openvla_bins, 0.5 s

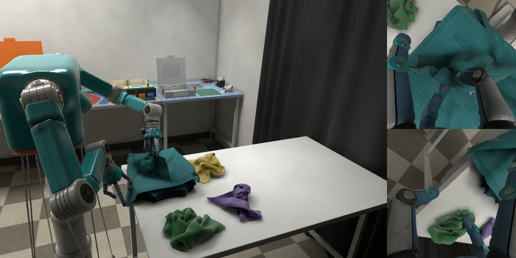R -291 257 1156, 28 83 49, 88 -42 20, 50, tips 0 -32 123, 94 0 110, 0 32 123, -96 0 108. L -192 123 1371, 3 99 -10, -93 -1 -37, 0, tips 0 8 121, 75 0 122, 0 -6 119, -75 0 122. Base. Camera 1615, 3 -92 -39

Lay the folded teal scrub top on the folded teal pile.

114 133 171 131 132 120 102 128 128 128 128 128 128 128 128 128 128 128 128 128 128 128 128 128 129 0 128 128 128 128 128 128 128 128 128 128 128 128 128 128 128
